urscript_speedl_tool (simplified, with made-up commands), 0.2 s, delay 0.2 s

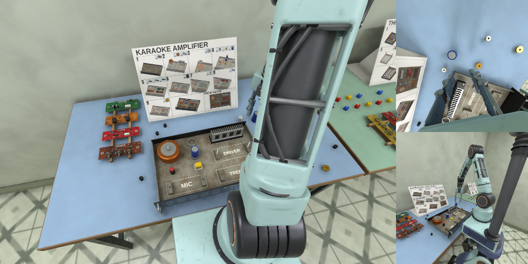R 229 541 477, -1 100 -1, 75 0 -67, 46. Base. Camera 644, 0 81 59, 100 0 0

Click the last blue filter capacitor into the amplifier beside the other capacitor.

speedl(in_tool([0.082, -0.020, 0.022, 0.00, 0.00, 0.00]), a=5)
rq_move(171)
set_base([0.000, 0.000, 0.00])
